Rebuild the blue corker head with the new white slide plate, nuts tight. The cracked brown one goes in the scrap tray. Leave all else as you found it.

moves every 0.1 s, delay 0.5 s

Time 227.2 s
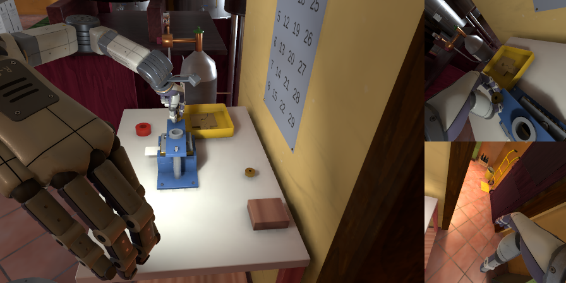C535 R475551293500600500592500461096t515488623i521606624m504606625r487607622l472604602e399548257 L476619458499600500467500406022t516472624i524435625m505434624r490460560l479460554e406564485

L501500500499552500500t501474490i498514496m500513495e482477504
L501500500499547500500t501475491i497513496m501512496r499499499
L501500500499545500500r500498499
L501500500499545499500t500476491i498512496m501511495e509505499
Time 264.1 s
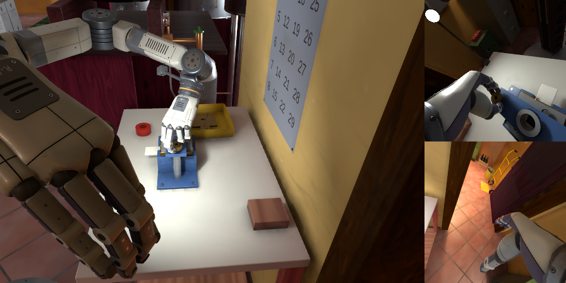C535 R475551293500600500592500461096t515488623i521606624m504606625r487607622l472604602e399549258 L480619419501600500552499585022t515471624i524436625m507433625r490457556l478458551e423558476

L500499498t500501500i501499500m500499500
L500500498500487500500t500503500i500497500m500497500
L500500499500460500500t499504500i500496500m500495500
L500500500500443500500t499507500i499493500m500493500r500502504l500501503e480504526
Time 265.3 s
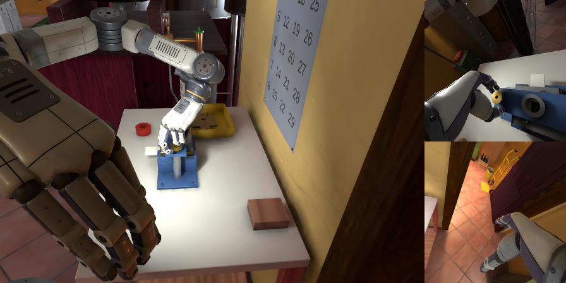C535 R475551293500600500592500461096t515488623i521606624m504606625r487607622l472604602e399549257 L480619419501600501566499575038t515479624i524426626m506426625r490459561l479460555e431556469

L499499499500450499500
L499499499500452499500e476509509
L500500500499454500500
L500500500499453500500
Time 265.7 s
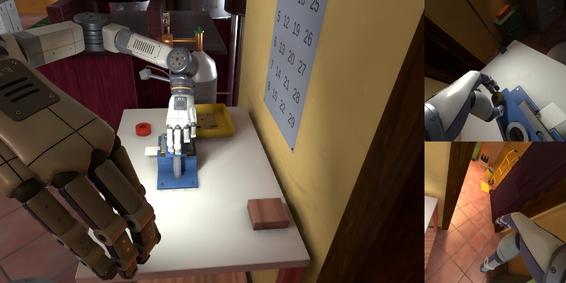C535 R475551293500600500592500461096t515488623i521606624m504606625r487607622l472604602e399549257 L480619419500600501491499600037t515479624i524427625m506427625r490459564l478460559e414561482

L500500500500453500500
L501500500500452500500
L501500500500451499500
L502500500500447499500
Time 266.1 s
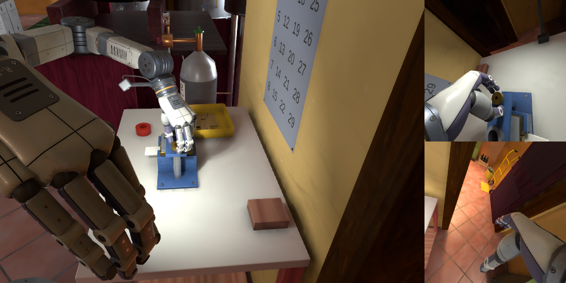C535 R475551293500600500592500461096t515488623i521606624m504606625r487607622l472604602e399549257 L480619419500600501431499573037t515479624i524427625m506427625r490460566l478460559e401565487

L501500500500442500500e547485476
Re500499500 L501500500500439500500e556479467
L501500500501438501500
L501499501501437501500
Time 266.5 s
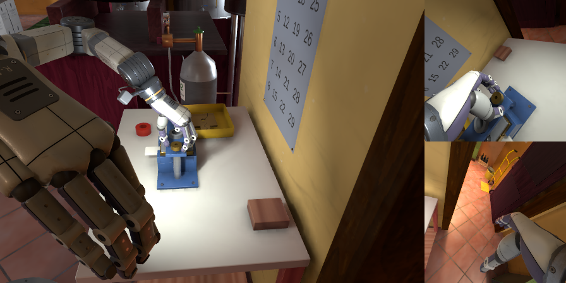C535 R475551293500600500592500461096t515488623i521606624m504606625r487607622l472604602e399549258 L480619419499600500402499519037t515479624i524427625m506427625r490460566l478460559e401565487

L500500500501436501500
L500500500501437501500e539490459
L500500500501438501500t500499500i500503500m500502500
L500499500501453501500t500491500i500505500m500510500
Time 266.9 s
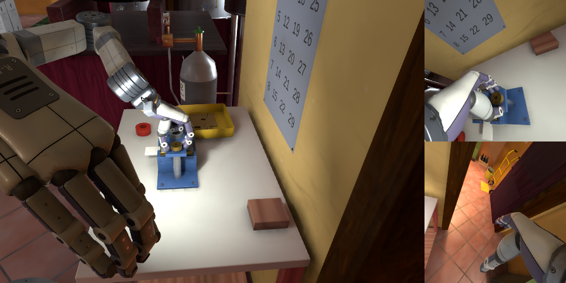C535 R475551293500600500592500461096t515488623i521606624m504606625r487607622l472604602e399548257 L480619419500600499415500447037t515479624i524427625m506427625r490460566l478460559e416560480

L499500499500475501500i500505500l500501501
L500500500500492501500t500496500i500506500m500505500
Li500504500
Lt501485496i499507498m500508497r500500498l501500498
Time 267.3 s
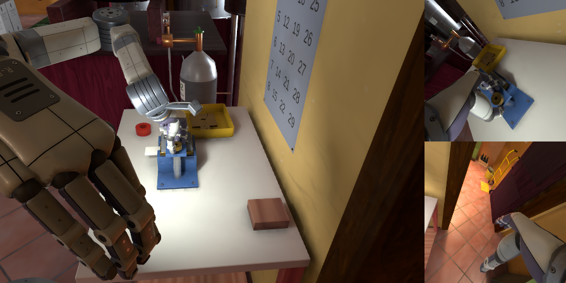C535 R475551293500600500592500461096t515488623i521606624m504606625r487607622l472604602e399549257 L480619419501600499482500402037t515479624i524427625m506427625r490460566l478460559e434555466

Lt503471490i498512496m500514494r500500497
Lt503472490l501499497
L500500500500507500500i498513496m499514494r500500497l501500497
L500500500500528500500r500500497l501500497
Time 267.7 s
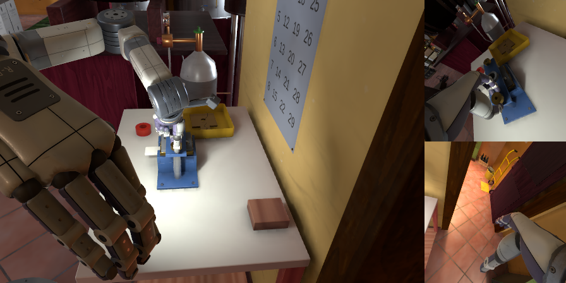C535 R475551293500600500592500461096t515488623i521606624m504606625r487607622l472604602e399549258 L480619419500600500515500401027t515474624i524433626m506433626r490460566l478461560e439555460

L500500500500548500500t503474491r500500497l500500498e481500524
L500500501500560500500t503475491m500513495r500500497l500500498
L500500501500562500500
L500500501500562500500t502472490m500514495r500499497l500499498
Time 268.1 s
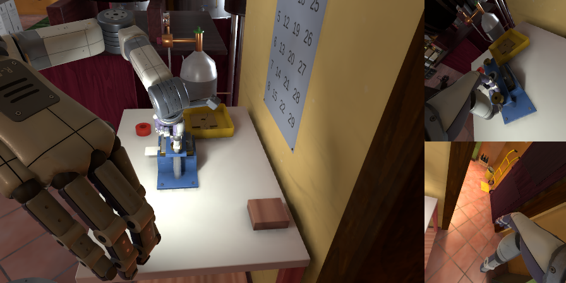C535 R475551293500600500592500461096t515488623i521606624m504606625r487607622l472604602e399549258 L480619419500600500514500401023t515472624i524434625m507434625r490460563l479461557e439555460

L500500500500563500500t502470488i498515495m500514494l500499498
L500500500499562500500m500515494
L500500501499561500500t501471489i498514495m500514494r499499499l500499499
L501500501499557499500t501472490i498514496r499499499l500499499e452518522
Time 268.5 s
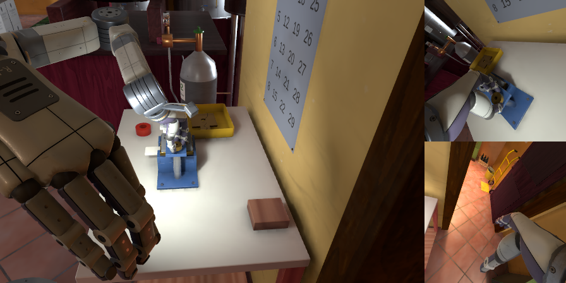C535 R475551293500600500592500461096t515488623i521606624m504606625r487607622l472604602e399548257 L480619419500600500454500411023t516472624i523434625m505435625r490460560l479461554e433555467

L501500500500554499500t500473490i498513496m500513495
L501500500499550500500t500474491r500499499l500499499
L501500501499548500500t500476491i499512496m501512495r500498499
L501500501499546500500t500476492
